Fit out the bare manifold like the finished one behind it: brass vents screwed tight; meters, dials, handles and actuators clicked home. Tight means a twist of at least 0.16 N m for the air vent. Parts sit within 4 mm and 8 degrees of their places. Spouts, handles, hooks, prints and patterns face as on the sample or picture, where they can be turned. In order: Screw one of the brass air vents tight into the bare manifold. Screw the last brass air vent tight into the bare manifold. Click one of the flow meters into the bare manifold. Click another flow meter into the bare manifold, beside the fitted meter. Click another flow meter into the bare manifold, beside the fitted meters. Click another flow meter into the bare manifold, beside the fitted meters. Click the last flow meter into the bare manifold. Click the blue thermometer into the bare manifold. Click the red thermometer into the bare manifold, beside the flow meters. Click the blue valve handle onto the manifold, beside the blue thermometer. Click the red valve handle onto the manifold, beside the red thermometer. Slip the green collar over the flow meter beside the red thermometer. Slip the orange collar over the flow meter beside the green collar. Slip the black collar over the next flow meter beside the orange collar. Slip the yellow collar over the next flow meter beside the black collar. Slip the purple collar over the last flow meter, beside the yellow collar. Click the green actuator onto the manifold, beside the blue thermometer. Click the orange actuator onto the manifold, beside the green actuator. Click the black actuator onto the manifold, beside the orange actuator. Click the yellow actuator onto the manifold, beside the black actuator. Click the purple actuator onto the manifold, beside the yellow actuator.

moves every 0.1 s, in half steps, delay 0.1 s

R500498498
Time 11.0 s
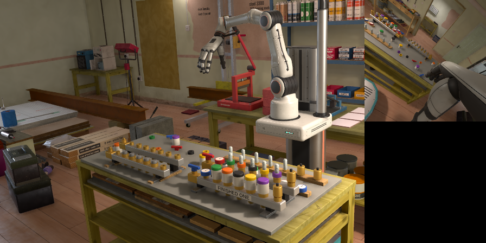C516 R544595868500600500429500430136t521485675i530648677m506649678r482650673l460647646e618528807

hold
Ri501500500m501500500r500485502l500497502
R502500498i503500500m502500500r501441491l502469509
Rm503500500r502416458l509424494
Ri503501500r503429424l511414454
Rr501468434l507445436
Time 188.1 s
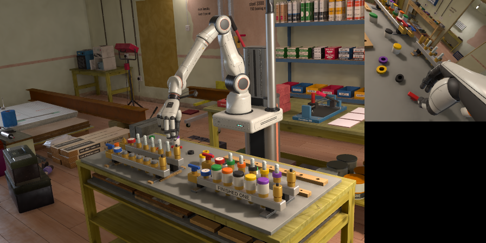C516 R477667764500600500462500408025t521543676i533589678m509589678r486557594l470556584e551529828

R502520502
R500510502
hold
hold
hold
R502510500
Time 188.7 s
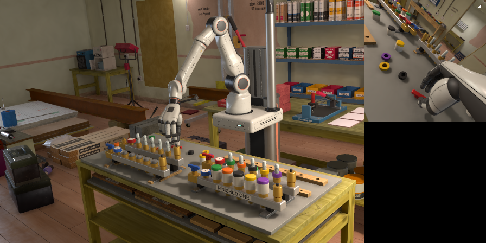C516 R477671764500600500463500407025t521543676i533589678m509589678r486557594l470556584e547530826

R504522499500502502500
R502530502
R502530502
R500520502500500500500
R500508502t500502500i500497500m500497500
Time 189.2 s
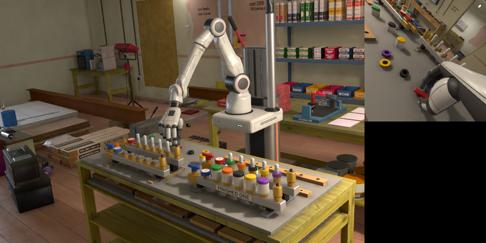C516 R478677764500600500462500407025t521543676i533589678m509589678r486557594l470556584e543532824

R500500502t500504500i500495500m500495500
R502500502t500504500i500495500m500495500
R502502500t500504500i500495500m500495500
Rt500504500i500495500m500495500
R500500502i500495500m500495500
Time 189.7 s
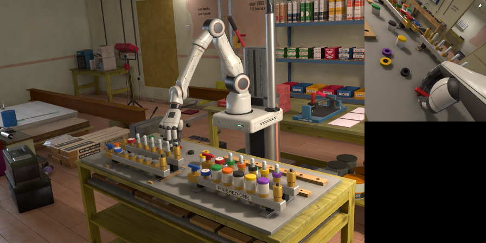C516 R478679764500600500462500407015t521547676i534584678m509584678r486557594l470556584e542533823

Rt500499500i500494500m500495500
Rt500504499i500498499m500498499
Rt501514496i499495498m499495497r500501496l500500497
Rt502523492i498493496m499493495r500500496l501500496
Rt502523492i498491496m499491495r500500496l501501496
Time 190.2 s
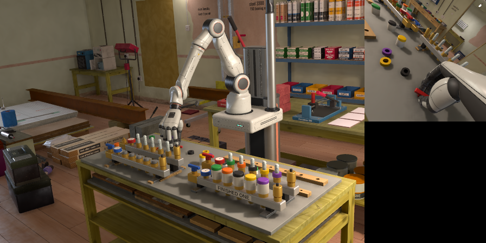C516 R478679764500600500462500407010t521548677i534580678m509580678r486557593l470556584e542533823

R500494500i498489496m500489495r500500496l501501496
R500484500r500500496
R494466499500502500500r500501496l500501497
R484450499500506500500t502521493r500501496l500501497
R463440496500510500500
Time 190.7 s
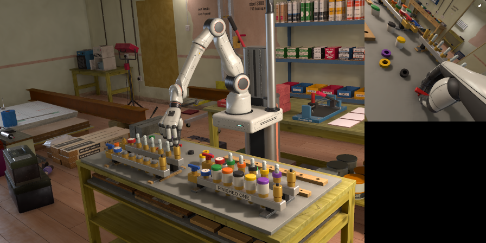C516 R477676764500600500462500408008t522551676i534580678m510581678r486557586l470557578e544532824

R440438493500514500500r499501496l500501497
R423444490500516500500
R411450488500516500500r499501497l500501497
R407458488502516500500
R405464489500518500500r500502498
